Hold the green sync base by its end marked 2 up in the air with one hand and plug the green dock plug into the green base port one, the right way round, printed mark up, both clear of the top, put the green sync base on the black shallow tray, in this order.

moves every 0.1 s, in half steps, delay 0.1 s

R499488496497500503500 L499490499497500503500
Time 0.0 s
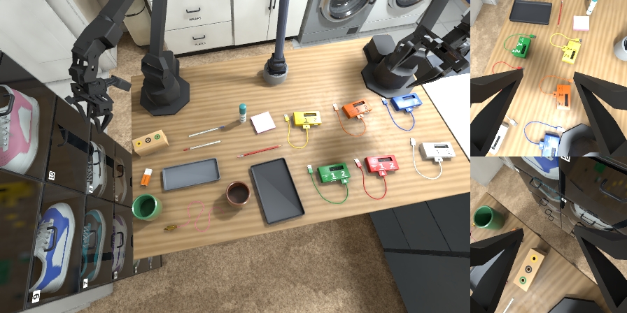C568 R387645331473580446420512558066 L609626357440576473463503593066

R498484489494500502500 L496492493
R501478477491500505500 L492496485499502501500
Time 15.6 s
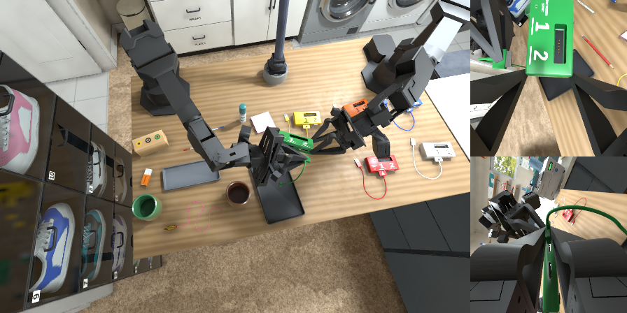C568 R536624295595529512480585451005 L545632307427564476521554581054

R500476518493502493500 L505462488
R498476531491506490500 L505462488
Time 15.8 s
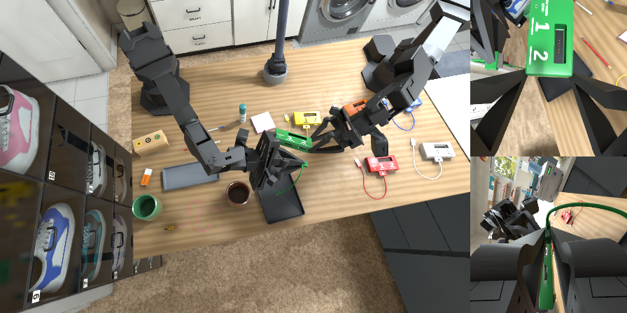C568 R536625295595529512480585451005 L545632307427564476521554582054

R493470541491510487500
R490456546490512485500
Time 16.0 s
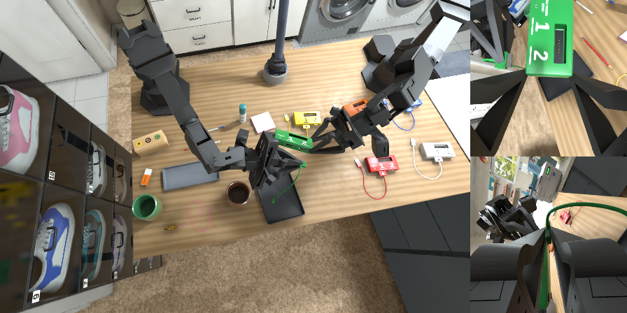C568 R535627297596528509480584450005 L545632307427564476520554582054

R492454542491510487500
R494458532492508488500
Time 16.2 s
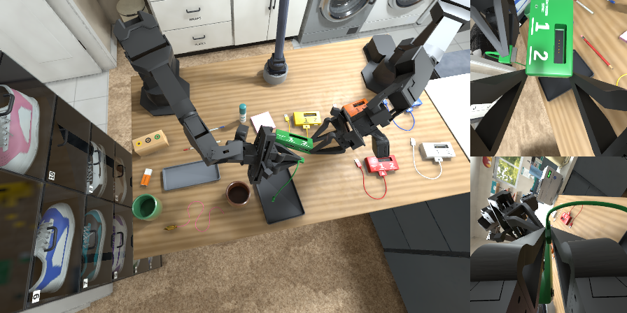C568 R534627300597526505480584450005 L545632307427564476520554582054

hold
hold
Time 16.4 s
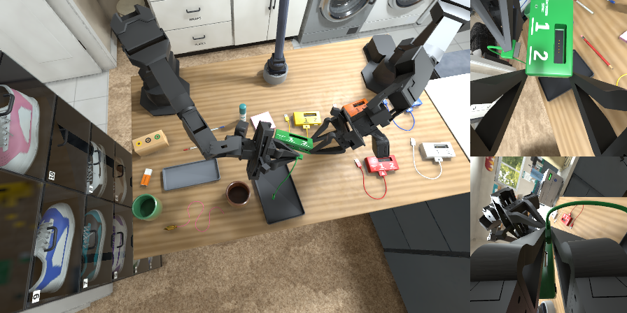C568 R534627301597524503481584450005 L545632307427564476520554582054

hold
hold
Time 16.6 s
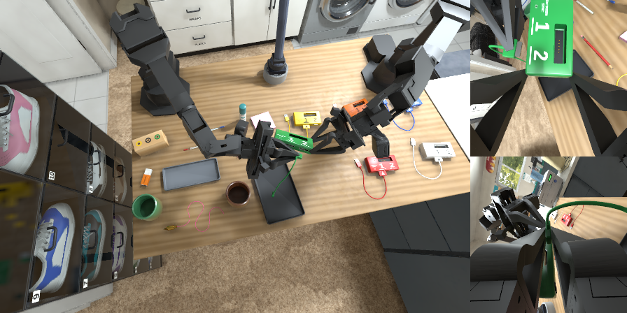C568 R534627301597524503481584450005 L545632307427564476520554582054

hold
hold
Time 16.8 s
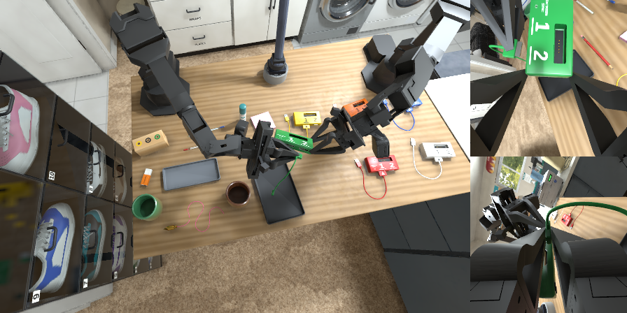C568 R534627301597524503481584450005 L545632307427564476520554582054

hold
hold
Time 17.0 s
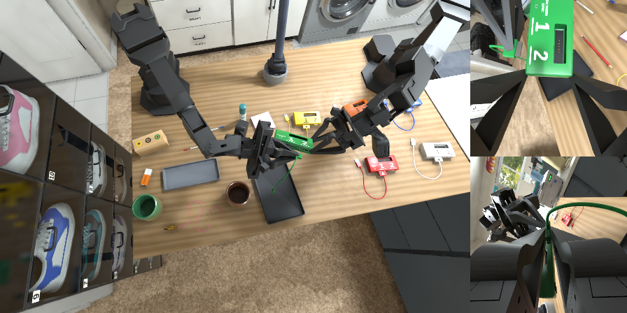C568 R534627301597524503481584450005 L545632307427564476520554582054

hold
R499458511
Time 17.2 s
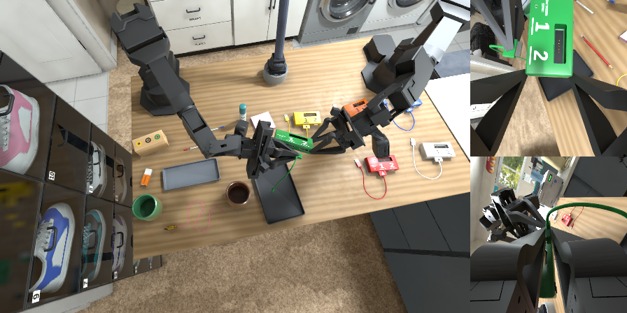C568 R534627301597524503481584450005 L545632307427564476520554582054

hold
hold
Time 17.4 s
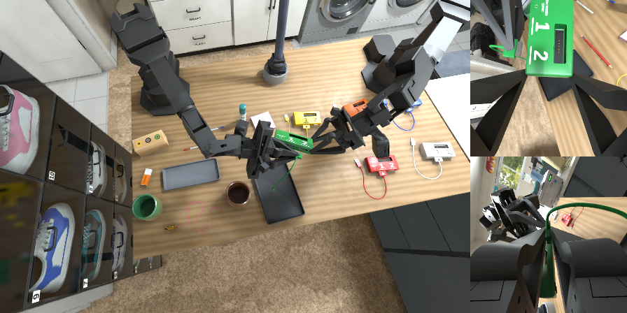C568 R534627301597524503481584450005 L545632307427564476520554582054

hold
hold
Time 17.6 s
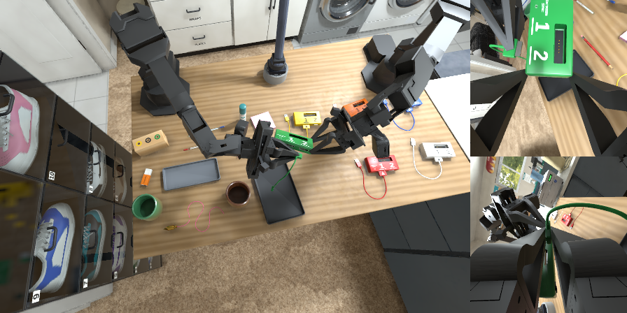C568 R534627301597524503481584450005 L545632307427564476520554582054

R496460514
R493462517492502494500
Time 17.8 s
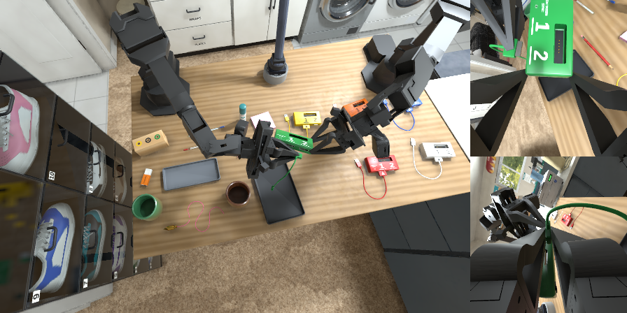C568 R534627301597524503481584450005 L545632307427564476520554582054

R489464521492504494500
R486466523490504495500
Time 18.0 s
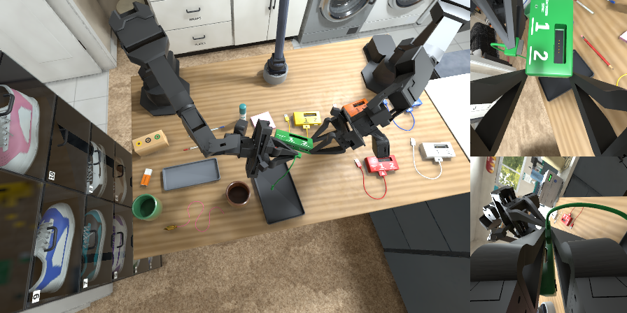C568 R533627302597524502480584449005 L545632307427564476520554582054

R487468528492504497500 L502464490
R491470529 L503462489
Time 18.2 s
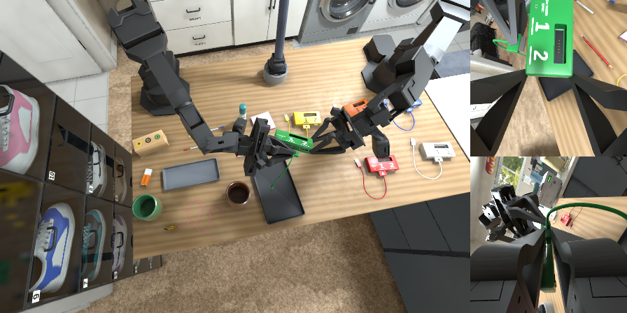C568 R532628303597525500479583449005 L545632306427564476520554582054

R498470528493500495500 L505462488494496508500
R504470529 L505460488494494508500
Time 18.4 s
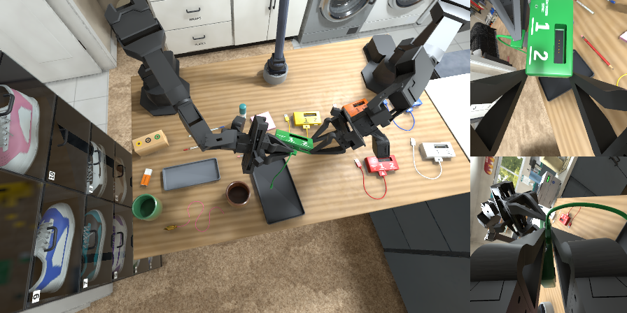C568 R531628304597525499478583449005 L545632306427564476520554582054

R505468527495496494500 L505458485
R507468529 L508458485
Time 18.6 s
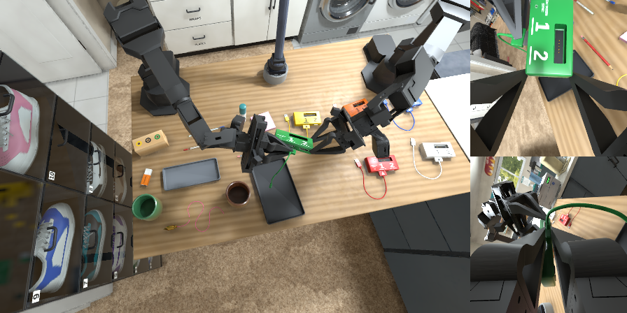C568 R531628304597525498478583448005 L545632307427564476520554582054

R507468529496492493500 L509458484
R504464529
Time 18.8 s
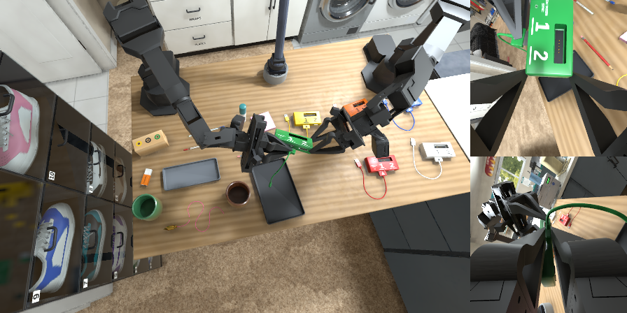C568 R530628304597524498478583448005 L545632307427564476520554582054

R504462529496492493500
R504460529496492493500
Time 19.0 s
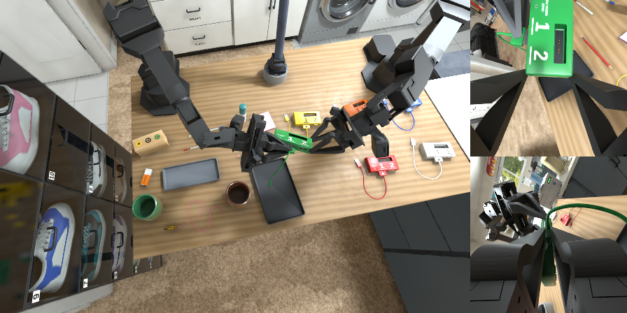C568 R530627305597523499480583449005 L545632307427564476520554582054

R503460527495492491500
R501462526
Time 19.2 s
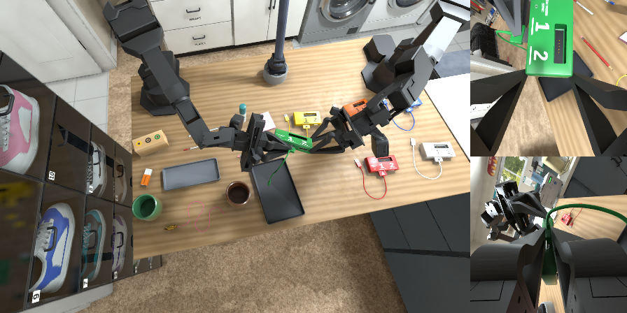C568 R530627306597523500481584448005 L545632307427564476520554582054

R499464523496494493500 L512458481
R497466521 L512458481
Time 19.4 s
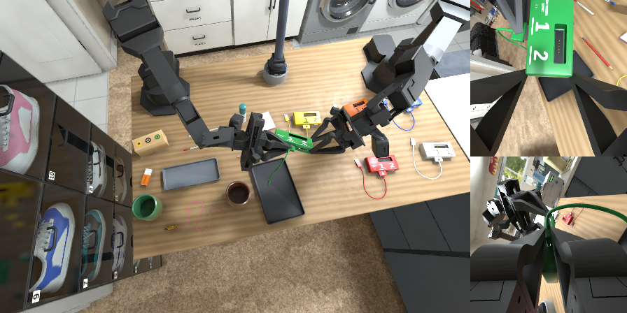C568 R530627306598522501482584448005 L545632307427564476520554582054

R496470522497494497500 L514458477
R495474521496494498500 L517458474494492508500
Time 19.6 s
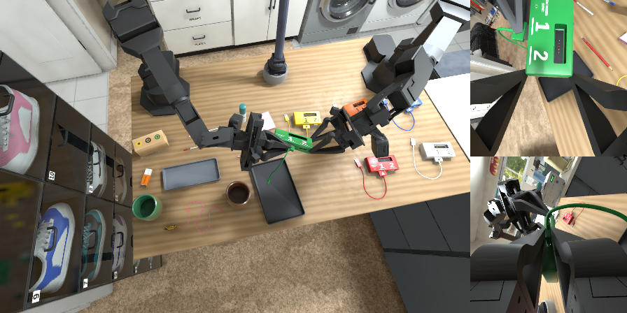C568 R530627306598522501482584449005 L545632307427564476520554582054

R493476522496494501500 L520456469
R496480522497492503500 L523456466491490508500
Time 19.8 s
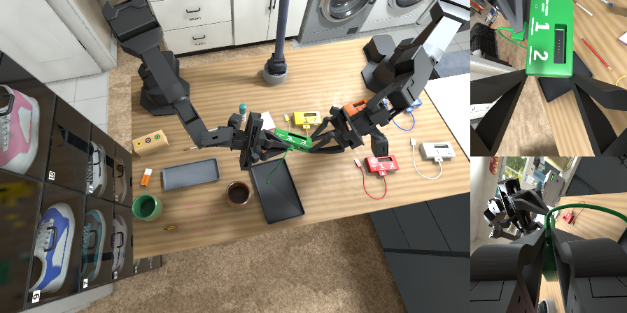C568 R529627306597522502482584449005 L545632307427564476520553582054

R499488523500488506500 L526454463491488508500
R506494522499484508500 L529452458
